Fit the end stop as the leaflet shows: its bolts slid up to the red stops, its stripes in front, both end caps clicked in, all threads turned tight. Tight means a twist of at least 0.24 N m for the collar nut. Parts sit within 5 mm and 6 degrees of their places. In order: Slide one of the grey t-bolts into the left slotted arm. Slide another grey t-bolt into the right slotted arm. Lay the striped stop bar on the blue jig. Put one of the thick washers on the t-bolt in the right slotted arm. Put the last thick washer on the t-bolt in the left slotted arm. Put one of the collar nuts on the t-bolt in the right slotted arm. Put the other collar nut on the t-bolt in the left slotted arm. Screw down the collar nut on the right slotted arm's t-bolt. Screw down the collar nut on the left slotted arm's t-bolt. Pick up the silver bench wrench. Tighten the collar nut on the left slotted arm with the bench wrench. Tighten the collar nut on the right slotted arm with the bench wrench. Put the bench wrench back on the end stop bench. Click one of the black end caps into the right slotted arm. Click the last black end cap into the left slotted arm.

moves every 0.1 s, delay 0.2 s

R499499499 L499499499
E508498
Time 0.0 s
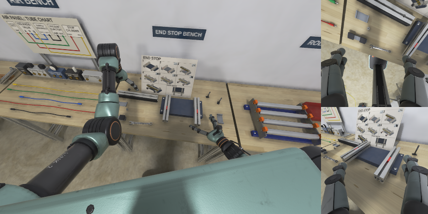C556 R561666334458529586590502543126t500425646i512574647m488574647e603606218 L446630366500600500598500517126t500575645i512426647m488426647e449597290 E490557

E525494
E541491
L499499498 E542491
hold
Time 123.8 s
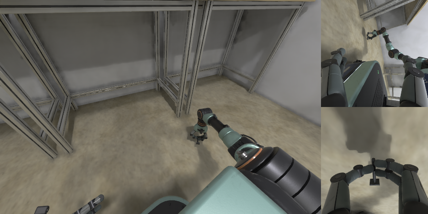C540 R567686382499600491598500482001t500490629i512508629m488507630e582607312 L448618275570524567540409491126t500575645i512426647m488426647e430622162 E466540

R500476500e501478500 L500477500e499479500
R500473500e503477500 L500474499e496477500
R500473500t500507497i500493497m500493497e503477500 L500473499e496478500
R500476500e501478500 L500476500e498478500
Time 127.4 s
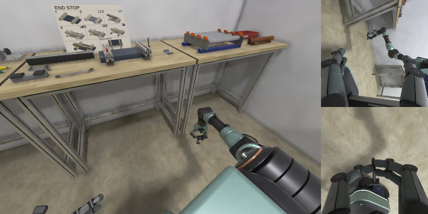C540 R567684382499600491598500482001t500490629i512507630m488507631e583607312 L448616275570524567540409491126t500575645i512426647m488426647e429622162 E466540

R500477499e500478500 L500478499e500478500
R500478499e499479500 L500479499e501479501
R500480500e498479500 L500481500e503479501
R500483500e496481501 L499484499e505480501
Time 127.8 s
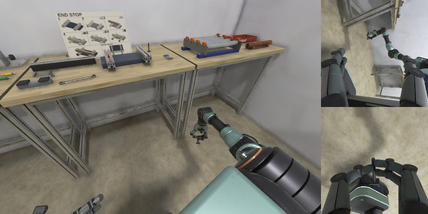C540 R567684382499600491598500482001t500490629i512507630m488507631e583606312 L448616275570524567540409491126t500575645i512426647m488426647e429621162 E466540

R500487499e497485500 L500487499e503484500
R499490499e499490500 L500490499e502490500
R499493499e500495500 L500494499e500496501
hold
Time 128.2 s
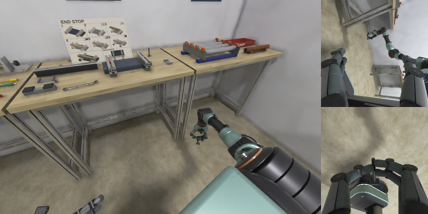C540 R567686382499600491598500482001t500490629i512507630m488507631e582608312 L448618275570524567540409491126t500575645i512426647m488426647e431622162 E466540

hold
hold
L500498499
R500496499 L500496499
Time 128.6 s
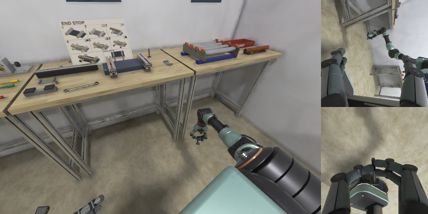C540 R567686382499600491598500482001t500490629i512507630m488507631e582608312 L448618275570524567540409491126t500575645i512426647m488426647e430623162 E466540

R500493499e500494500 L500493499e500494501
R501489500e499489500 L500489499e501490501
R500485500e499485501 L500486499e502485501
R500482499e499483500 L500483499e501483500
R500478499e500479500 L500479499e500480500
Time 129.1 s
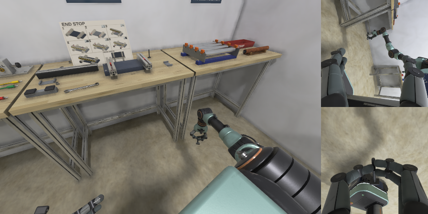C540 R567686383499600491598500482001t500490629i512507630m488507631e582607312 L448618275570524567540409491126t500575645i512426647m488426647e430622162 E466540

R500475499e501478500 L500476499e498478500
R500472499e503477500 L500473499e496478500
R500472500e503477500 L500473499e495478500
R500474500e501478500 L500475499e497478500
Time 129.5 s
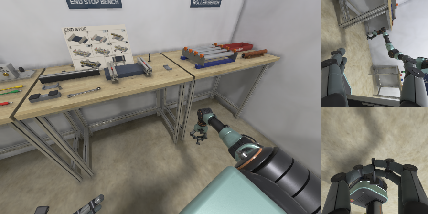C540 R567685382499600491598500482001t500490629i512507630m488507631e583608312 L448617275570524567540409491126t500575645i512426647m488426647e429622162 E466540

R500478499e500480500 L500479499e500480500
R500480499e499480500 L500480499e501480501
R500478499e499479500 L500479499e501479500
R500477500e499479500 L499478499e500479500
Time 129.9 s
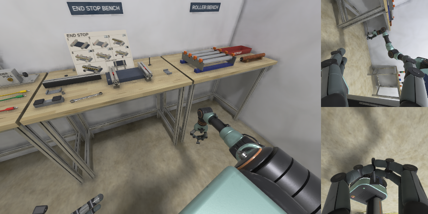C540 R567684382499600491598500482001t500490629i512507630m488507631e583606312 L448616275570524567540409491126t500575645i512426647m488426647e429621162 E466540

R500477500e499478500 L499478499e500479500
R500478499e500479500 L500478499e500479500
R500478499e500479500 L500479499e501480500
R500478499e500479500 L500479499e501480500
